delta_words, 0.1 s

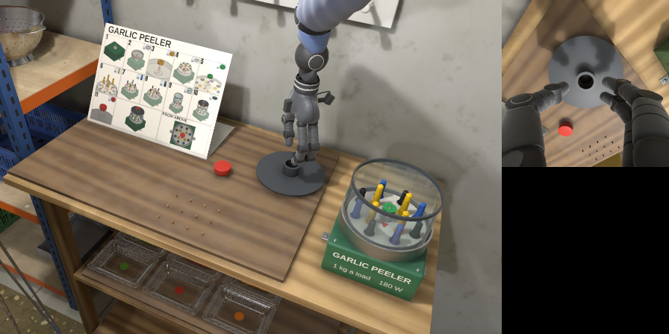R 164 650 896, -1 100 0, 32 0 -95, 57, tips 0 -41 177, 15 39 178, -15 38 178. Camera 752, 4 63 78, 100 -7 0

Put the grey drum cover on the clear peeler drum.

R left 1 down 21 away 1 tipaway 0 open 1t500500500i500501500m500500500
